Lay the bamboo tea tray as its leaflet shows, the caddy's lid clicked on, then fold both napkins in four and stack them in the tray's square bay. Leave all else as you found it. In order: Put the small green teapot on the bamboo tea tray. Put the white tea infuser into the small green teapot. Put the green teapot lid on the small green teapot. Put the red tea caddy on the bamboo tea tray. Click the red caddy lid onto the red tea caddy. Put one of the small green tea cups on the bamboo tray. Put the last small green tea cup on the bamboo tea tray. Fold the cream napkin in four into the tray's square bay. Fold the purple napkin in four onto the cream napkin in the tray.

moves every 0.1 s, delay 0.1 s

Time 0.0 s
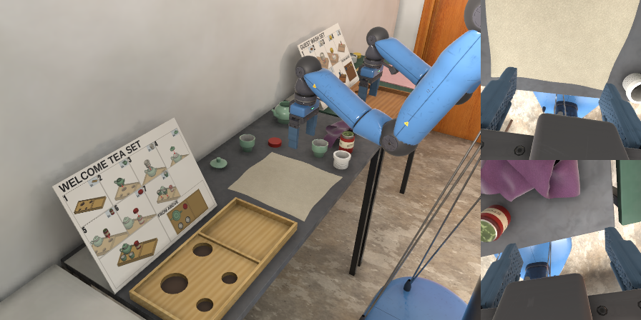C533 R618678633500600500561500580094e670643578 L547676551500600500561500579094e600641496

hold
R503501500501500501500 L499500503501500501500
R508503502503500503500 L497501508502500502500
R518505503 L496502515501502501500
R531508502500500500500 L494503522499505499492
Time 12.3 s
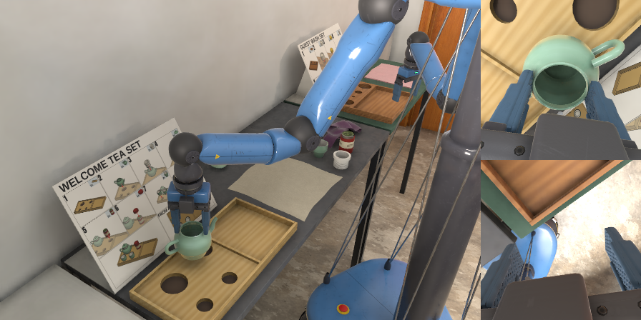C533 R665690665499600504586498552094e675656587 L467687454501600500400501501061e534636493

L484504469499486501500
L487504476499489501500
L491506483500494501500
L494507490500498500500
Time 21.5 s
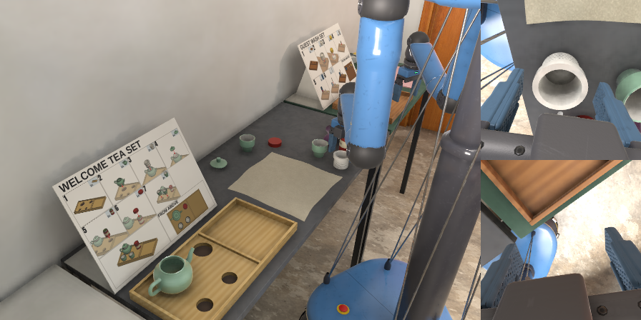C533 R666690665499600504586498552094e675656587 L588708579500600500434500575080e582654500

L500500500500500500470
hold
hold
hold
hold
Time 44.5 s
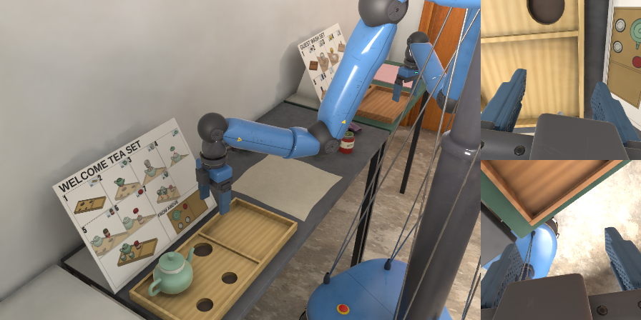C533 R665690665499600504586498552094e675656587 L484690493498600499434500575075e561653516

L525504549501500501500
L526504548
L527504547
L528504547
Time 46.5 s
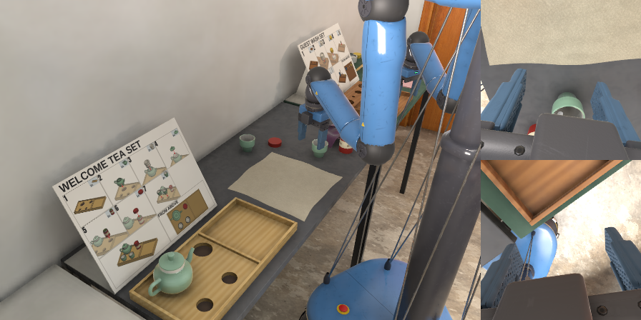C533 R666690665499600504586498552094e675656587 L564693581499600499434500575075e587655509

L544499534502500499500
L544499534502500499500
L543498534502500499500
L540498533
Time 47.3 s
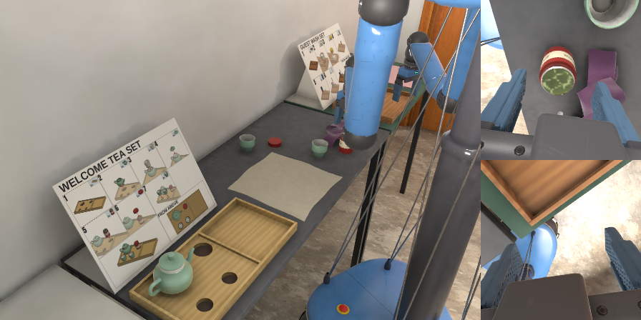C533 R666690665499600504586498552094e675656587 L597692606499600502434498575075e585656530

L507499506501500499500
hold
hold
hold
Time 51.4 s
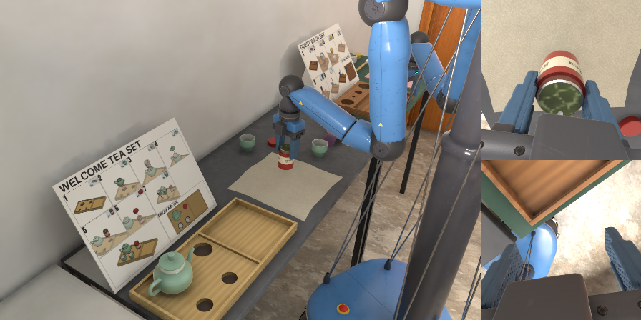C533 R666690665499600504586498552094e675656587 L532693555500600501434499576051e598655513

L458503466
L460502463
L462501460498500501500
L465499458
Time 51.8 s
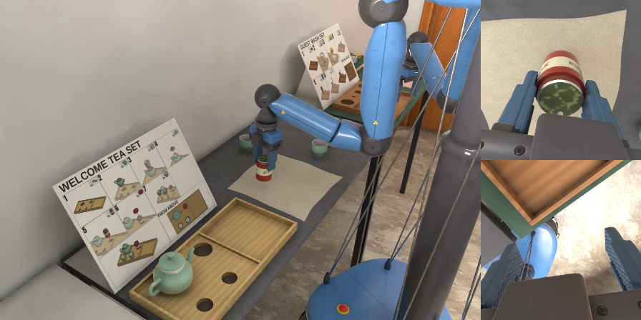C533 R666690665499600504586498552094e675656587 L514694539499600501434499576051e589656521

L467498456
L469498455499500501500
L471498454
L473498452
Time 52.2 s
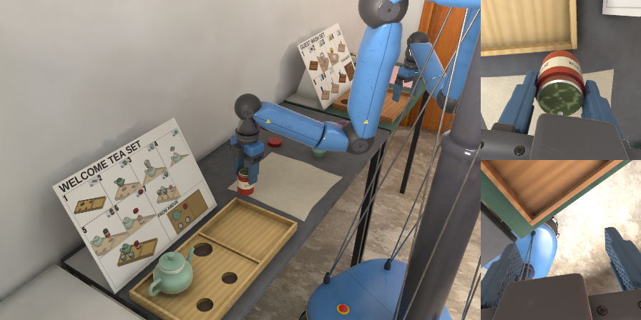C533 R666690665499600504586498552094e675656587 L500693520498600500434499576051e578656522

L475498452499500499500
L475498452
L475499451
L476500451
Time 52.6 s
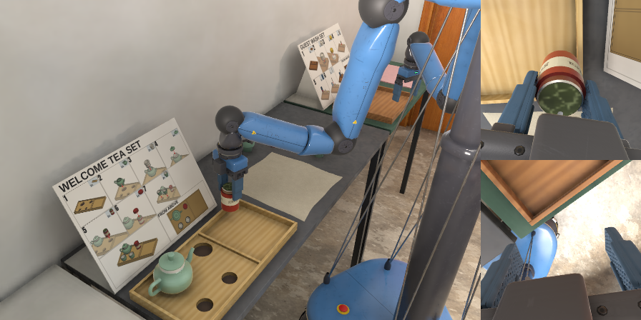C533 R665690665499600504586498552094e675656587 L488692496500600500434500576051e564654517

L476501451500500500500
L477502452
L478503455
L481504463
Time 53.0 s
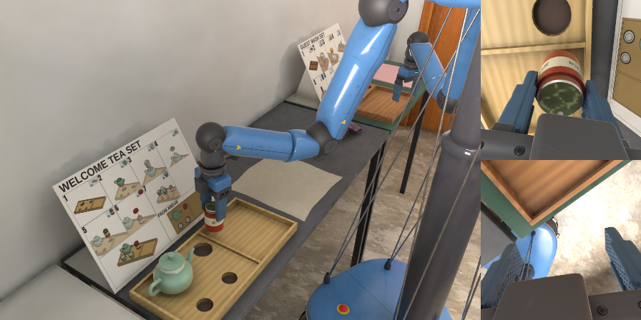C533 R665690665499600504586498552094e675656587 L479694478500600501434500576051e551649509

L486505472
L491506482
L495507490
L497504495
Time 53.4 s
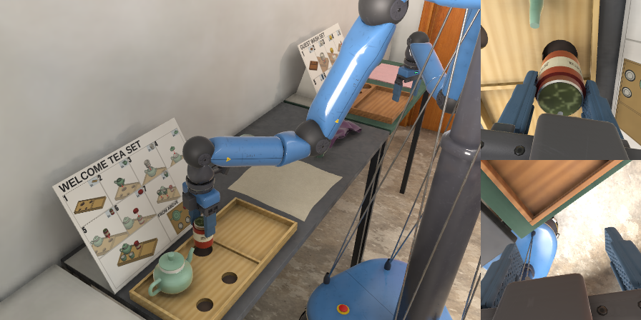C533 R665690665499600504586498552094e675656587 L474697469500600500434500575051e546646504

hold
hold
hold
L501501500
L500503500
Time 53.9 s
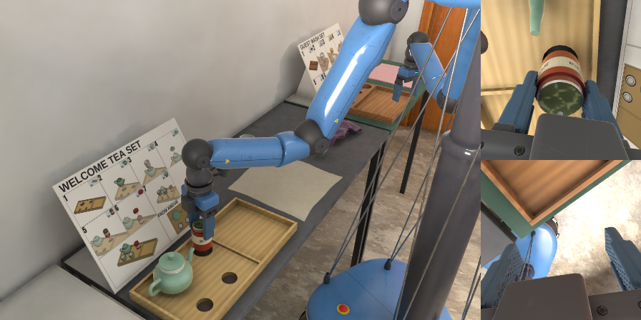C533 R665690665499600504586498552094e675656587 L474697469500600500434500576051e546646504

L500504500
L500504500
L500505500
L500504500
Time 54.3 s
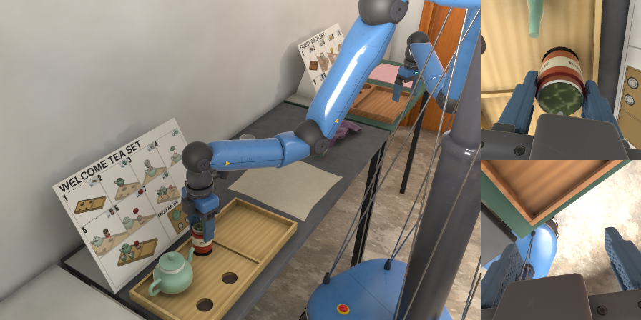C533 R665690665499600504586498552094e675656587 L474700469500600500434500576051e546646504

L500504500
L500505500
L500505500
L500504500
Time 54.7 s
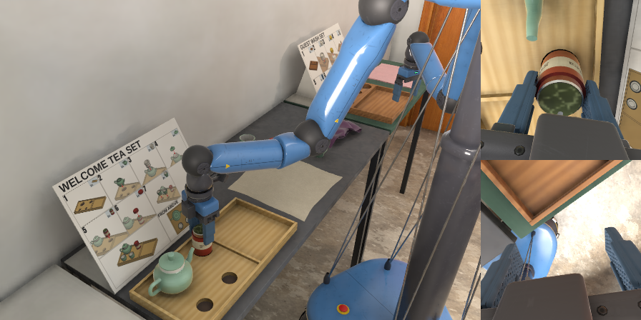C533 R666690665499600504586498552094e675656587 L474702469500600500434500576051e546646504

L500504500
L501504500
L501504500
L500504500
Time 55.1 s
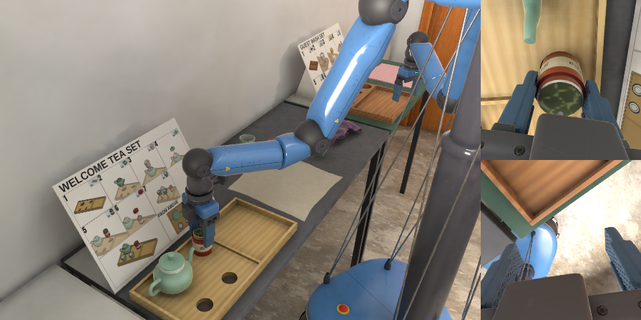C533 R666690665499600504586498552094e675656587 L474704469500600500434500576051e546646504

hold
L500502500
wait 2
L500500500
hold
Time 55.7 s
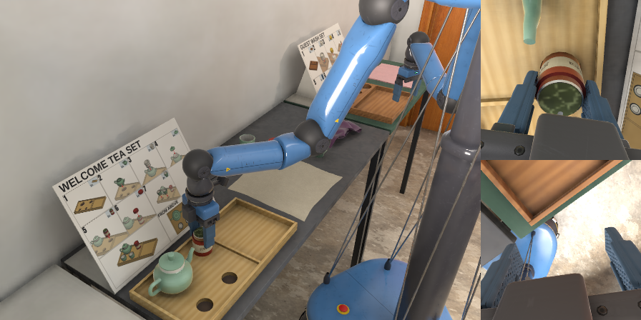C533 R666690665499600504586498552094e675656587 L474704469500600500434500576051e546646504

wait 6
L500500500500500500523
hold
hold
hold
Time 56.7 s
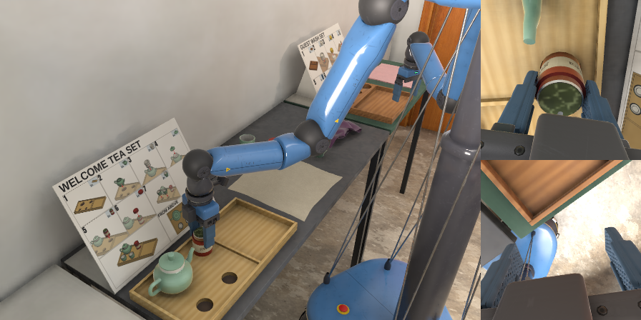C533 R666690665499600504586498552094e675656587 L474704469500600500434500576055e546646504

hold
hold
hold
hold
L500494500
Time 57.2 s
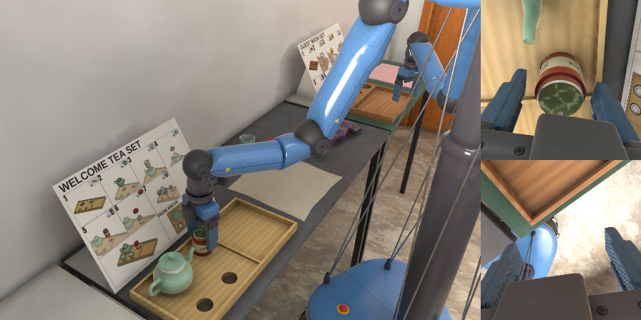C533 R666690665499600504586498552094e675656587 L474704469500600500434500576074e546646504

L500488501
L503478506
L508471513
L515476527
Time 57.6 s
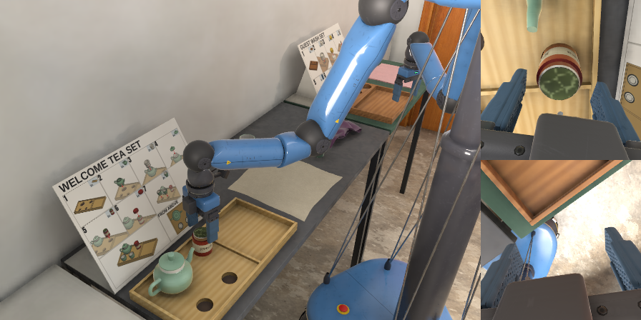C533 R665690665499600504586498552094e675656587 L476694473499600500434500576074e548647506

L521486540
L523494546
L522499548
L521502549
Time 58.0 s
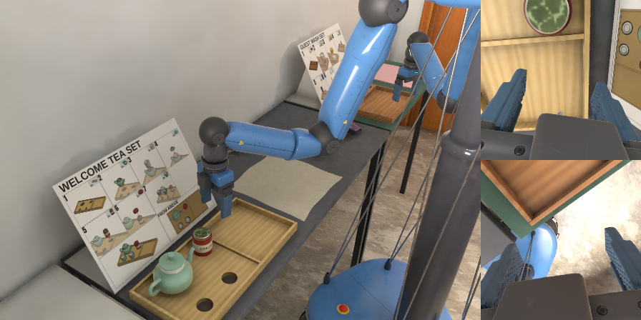C533 R666690665499600504586498552094e675656587 L485691491499600499435500576074e559653514

L520504549500500500500
L519505549
L519506550501499499500
L519506550
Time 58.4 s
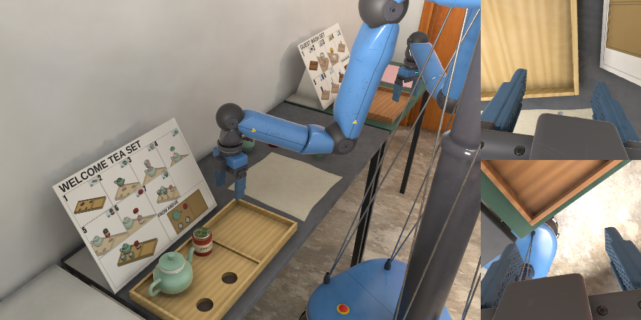C533 R666690665499600504586498552094e675656587 L494693512499600499434500575074e571655521

L518507550
L517507550
L518506549
L519506549
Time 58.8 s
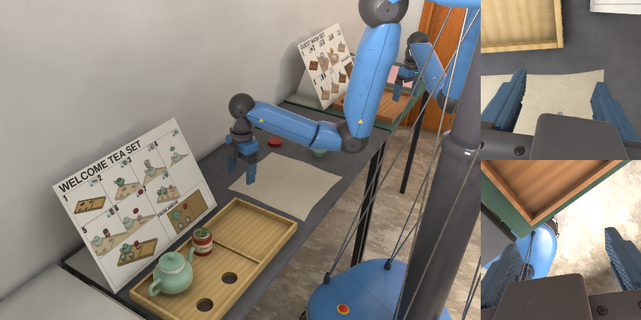C533 R666690665499600504586498552094e675656587 L502695534500600499434500575074e579656523

L518506550
L518506550
L519506549
L519505549
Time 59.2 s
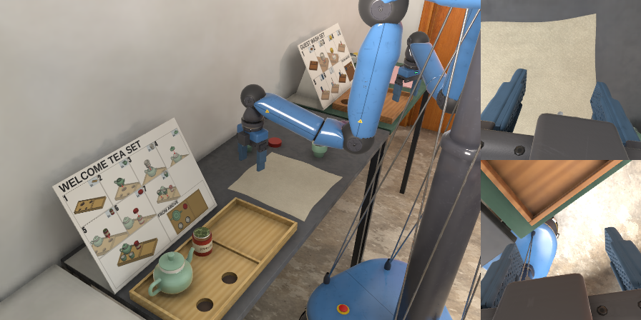C533 R666690665499600504586498552094e675656587 L512698558500600499434500575074e581656523

L519505550
L519505550
L519505550
L519505550
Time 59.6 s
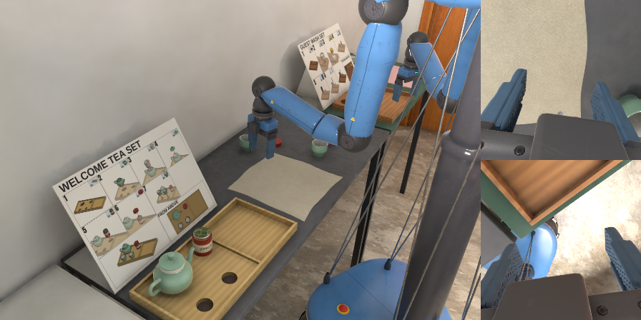C533 R666690665499600504586498552094e675656587 L520700580500600499434500575074e579656526

L519505550
L518506549
L517507549
L517507548
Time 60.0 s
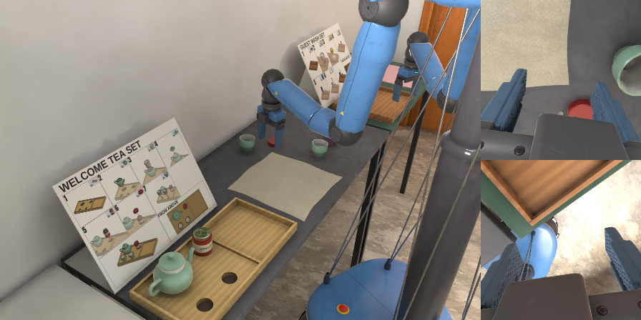C533 R666690665499600504586498552094e675656587 L527703599500600499434500575074e574655535

L515506545
L512506537
L509505528
L507504521
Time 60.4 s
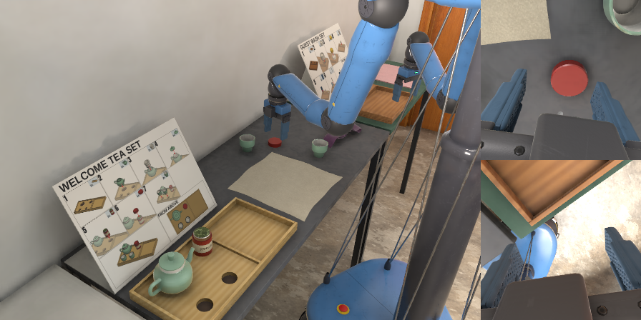C533 R666690665499600504586498552094e675656587 L533705616500600499434500575074e571652545

L504502515
L502501508
hold
hold
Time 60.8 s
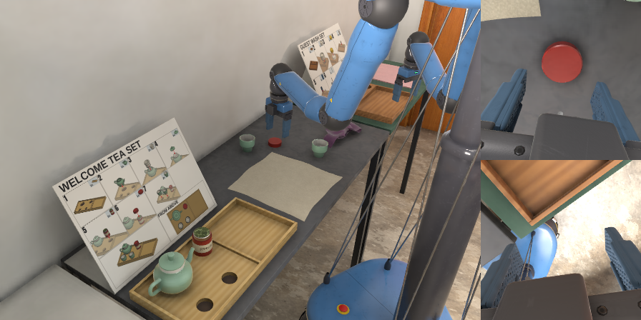C533 R666690665499600504586498552094e675656587 L534706619500600500434500575074e570652548

hold
L498505498
L496511496
L496516495
L496520495
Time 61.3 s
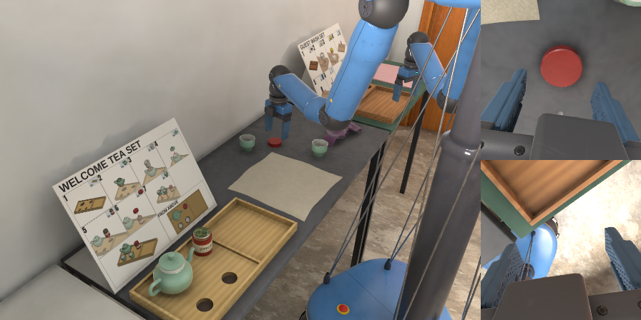C533 R666690665499600504586498552094e675656587 L533710618500600500434500575074e570652547

L497518497
L499513499
L500506500
hold
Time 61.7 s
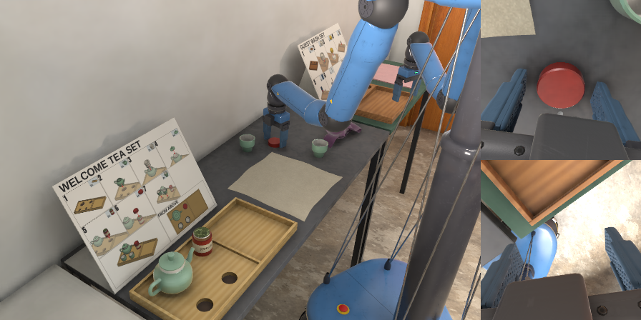C533 R666690665499600504586498552094e675656587 L532717617500600500434500575074e570652547

L500500500
L500500500500501500468
hold
hold
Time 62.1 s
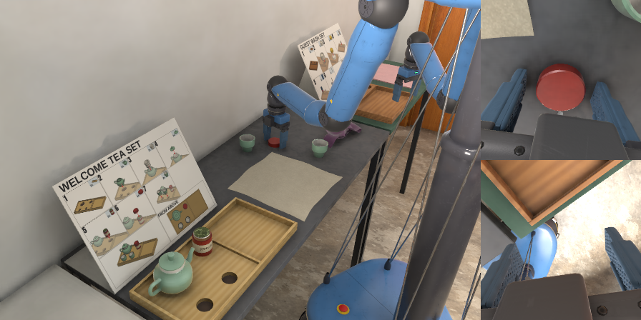C533 R666690665499600504586498552094e675656587 L532717617500600500435500576074e570652547

hold
hold
hold
hold
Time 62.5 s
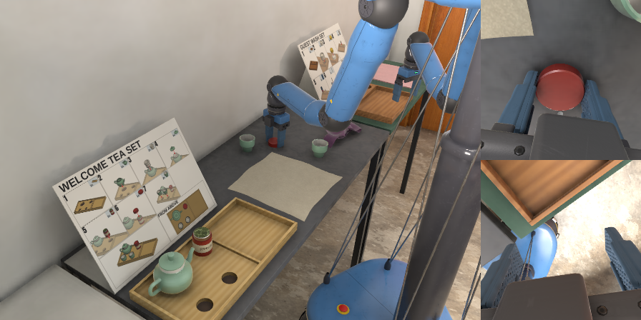C533 R666690665499600504586498552094e675656587 L532717617500600500435500576051e570652547

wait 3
L500493500
L499486497
L495481484
L490478470
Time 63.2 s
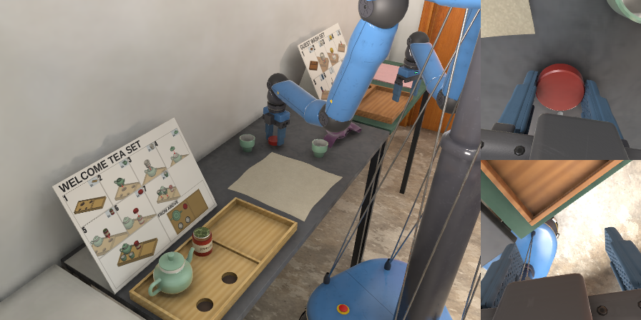C533 R666690665499600504586498552094e675656587 L532713616500600500435500576051e571653545

L487480458
L484485451
L482489449
L482490449
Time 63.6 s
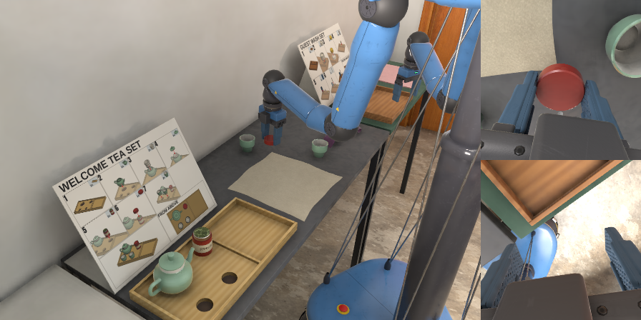C533 R666690665499600504586498552094e675656587 L524704595500600501435499576051e574655533

L481491449
L481493449
L481494449
L480494449
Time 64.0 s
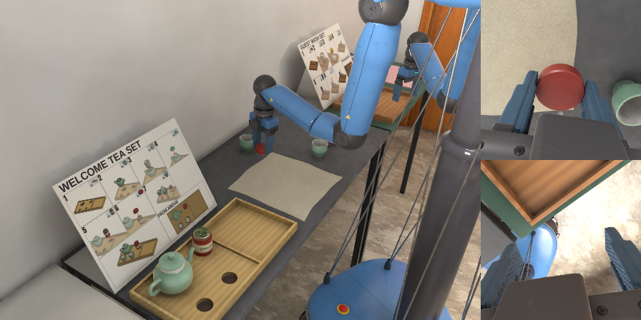C533 R666690665499600504586498552094e675656587 L517701575500600501435500576051e579656526

L480494448
L480494448
L480494449
L480493449
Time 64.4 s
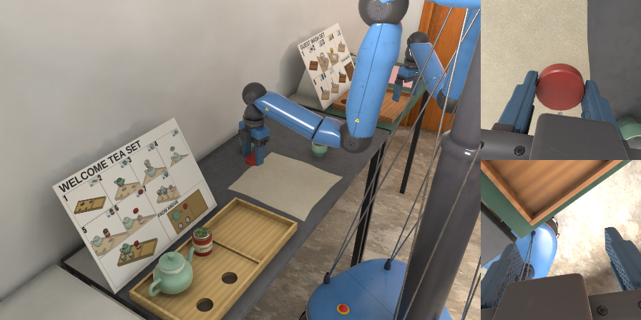C533 R666690665499600504586498552094e675656587 L507698553500600501435500576051e580656523

L480493448
L481493448
L481493448
L481492448
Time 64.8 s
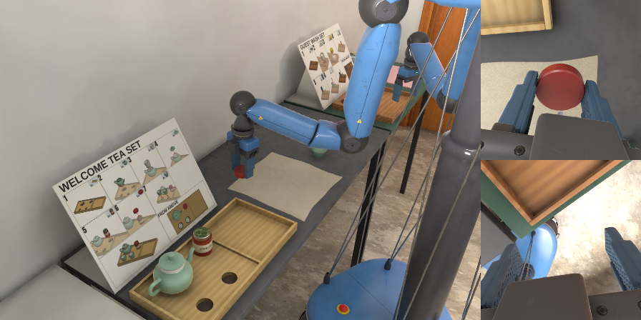C533 R666690665499600504586498552094e675656587 L498695528500600501435500576051e575656523

L480492448499499501500
L481493449
L481493448499500501500
L480493448
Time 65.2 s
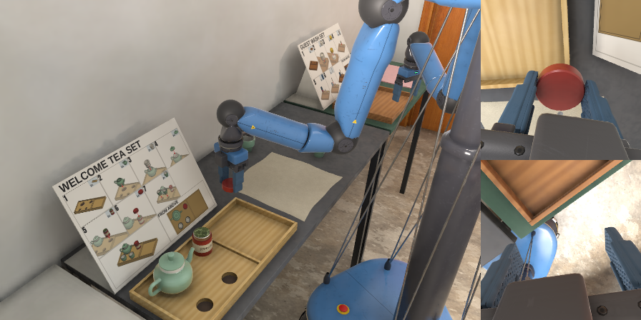C533 R666690665499600504586498552094e675656587 L490692508499600501434499575051e565654519

L480495448
L480496448499500499500
L480498451
L482499456
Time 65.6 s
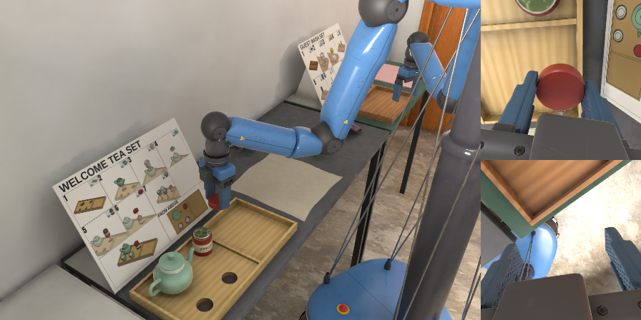C533 R666690665499600504586498552094e675656587 L480690483500600500434500575051e553650511

L485501464
L488502472
L493505482
L496507489
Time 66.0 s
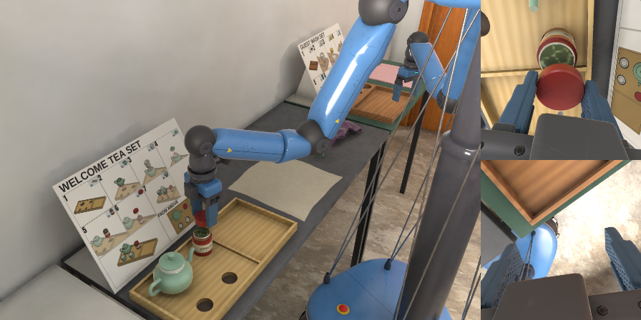C533 R665690665499600504586498552094e675656587 L475691471500600500434500575051e546646504

L498505495
L499501499
hold
hold
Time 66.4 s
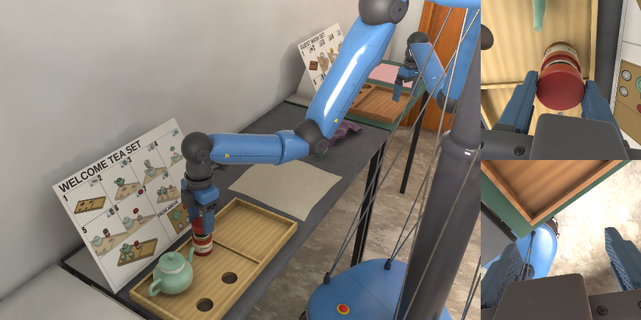C533 R666690665499600504586498552094e675656587 L474692469500600499434500575051e545646504

L500500500
L500502500
L500504500
L500505500
L500505500
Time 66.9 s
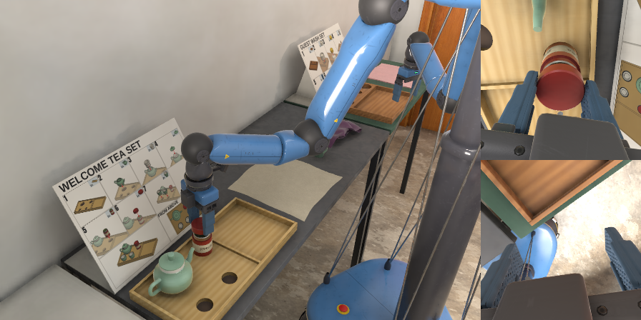C533 R666690665499600504586498552094e675656587 L474694469500600500434500575051e545646504

L501505500
L501505500
L500505500
L500504500
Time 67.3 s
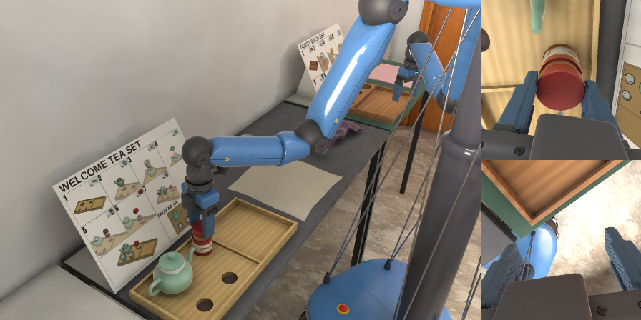C533 R666690665499600504586498552094e675656587 L474696469500600500434500575051e546646504

L500504500
L500505500
L500505500
L500505500
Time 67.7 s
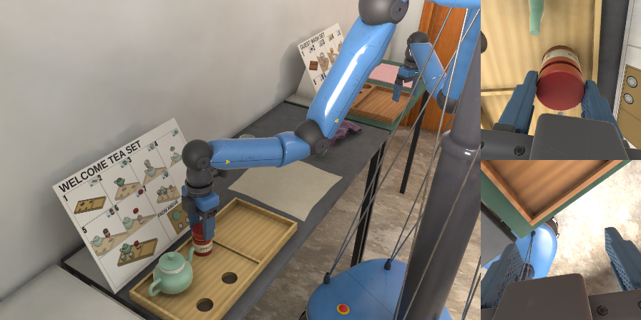C533 R666690665499600504586498552094e675656587 L474699469500600500434500575051e546646504

L500505500
L500506500
L500508500
L500511500
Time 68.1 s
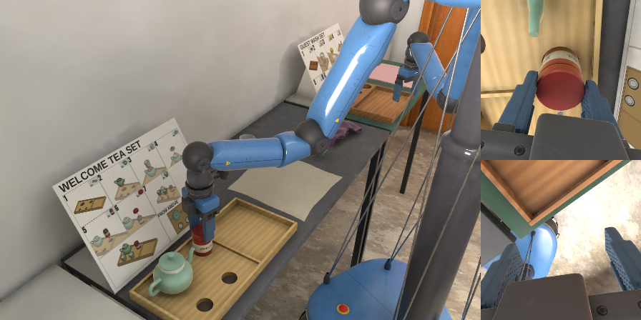C533 R666691665499600504586498552094e675656587 L474699469499600499434500575051e546646504

L500512500
L500513500
hold
hold
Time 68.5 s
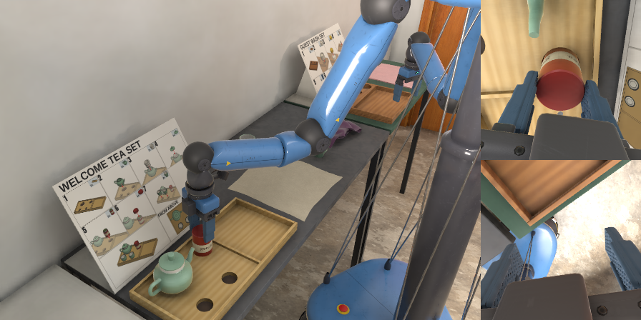C533 R666691665499600504586499552094e675656587 L474699469499600499434500575051e546646504

L497503499
hold
L498503499500500500500
hold
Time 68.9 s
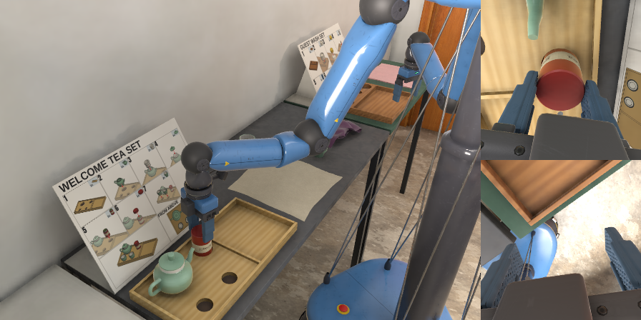C533 R666690665499600504586498552094e675656587 L473699469500600500434500575051e545646504

R500500500
hold
L499500500
hold
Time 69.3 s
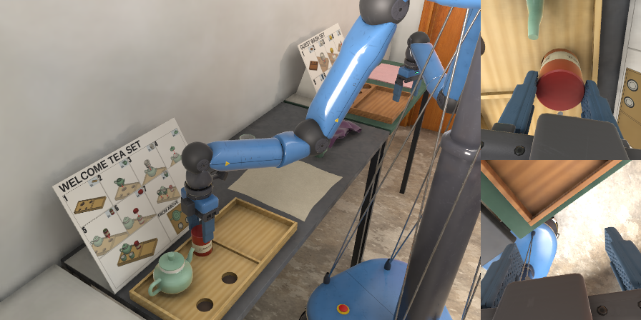C533 R666691665499600504586498552094e675656587 L474699469499600499434500575051e545646504

hold
hold
L500500500500500500500
hold
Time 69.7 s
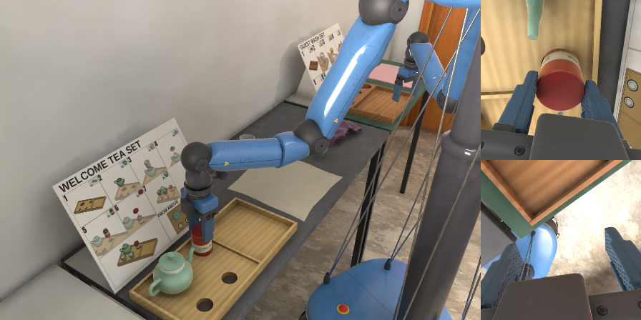C533 R666690665499600504586498552094e675656587 L474699469500600499434500575051e545646504

hold
hold
L500500500500500500524
hold
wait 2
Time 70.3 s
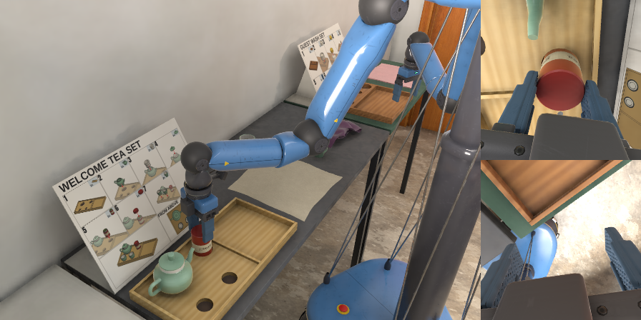C533 R666690665499600504586498552094e675656587 L473699469500600499434501575071e545646504

hold
hold
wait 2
L500495500500500501500
L500489502
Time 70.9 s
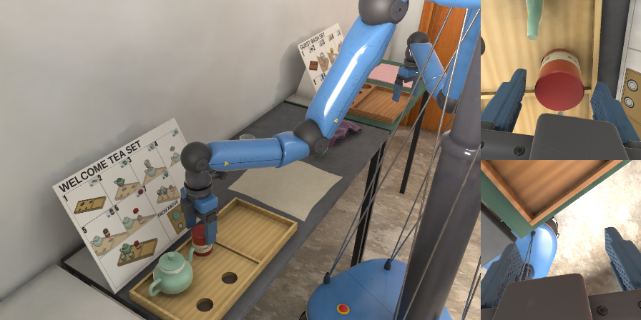C533 R666690665499600504586498552094e675656587 L473699469500600499434500575075e546646504

L504483513500501500500
L509480527500502500500
L512484539500504500500
L513491547500507500500
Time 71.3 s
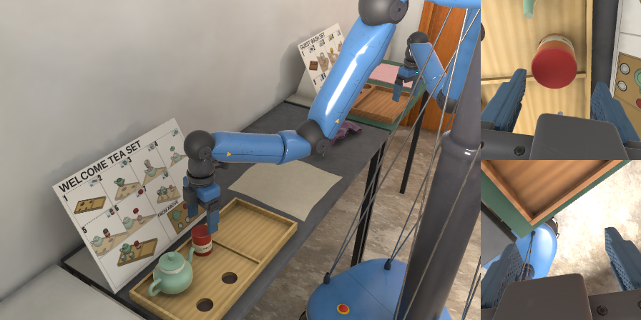C533 R666690665499600504586498552094e675656587 L477691480499600499437500577075e550649509

L513496551500508500500
L512500551500507501500
L511503551500507501500
L511505551500508501500
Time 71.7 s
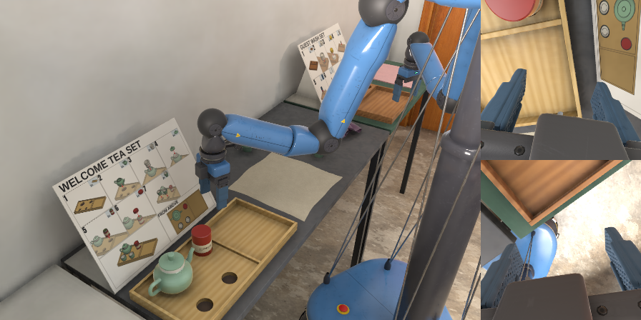C533 R666691665499600504586498552094e675656587 L482690499497600498445500583075e560653518

L511505551501508500500
L510505552501507499500
L510506552501507499500
L511506551501507499500
